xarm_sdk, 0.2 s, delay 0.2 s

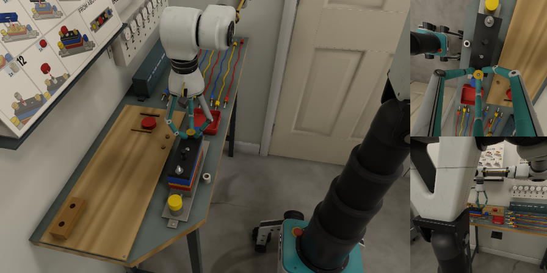R 483 14 111, 0 1 -100, 94 -33 0, 20, tips 0 -16 198, 14 7 199, -15 8 198. Base. Camera 317 540 663, 16 -68 -72, -98 -21 -3
arm.set_servo_cartesian([483.0, 14.2, 110.9, -179.8, -0.4, 70.8])
arm.set_gripper_position(95)
arm.move_thumb(0.0, -16.0, 198.3)
arm.move_index(14.0, 7.4, 198.7)
arm.move_middle(-14.8, 7.8, 198.4)
base.move(0.0, 0.0, 0.0)

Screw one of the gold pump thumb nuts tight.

arm.set_servo_cartesian([482.8, 13.4, 110.9, -179.6, -0.3, 15.4])
arm.set_gripper_position(21)
arm.move_thumb(0.0, -7.9, 196.2)
arm.move_index(0.0, 3.5, 194.7)
arm.move_middle(-4.0, 1.9, 194.5)
